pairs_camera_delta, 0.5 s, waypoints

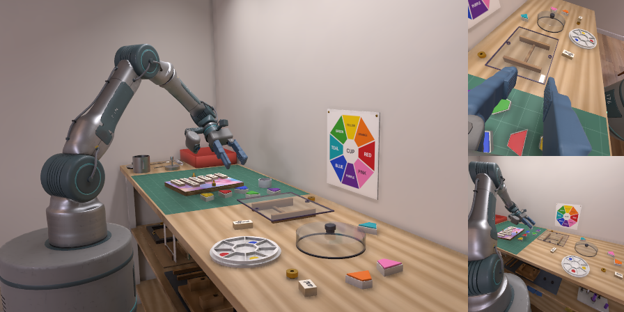R -16 26 1497, 40 73 -56, -89 16 -43, 51. Base. Camera 414, -3 -99 -16

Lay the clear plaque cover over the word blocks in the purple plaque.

position x=+37 y=+7 z=-22 rotation rx=-32.3 ry=-27.0 rz=+28.1 | base forward=+0 left=+0 turn_left=+0.0
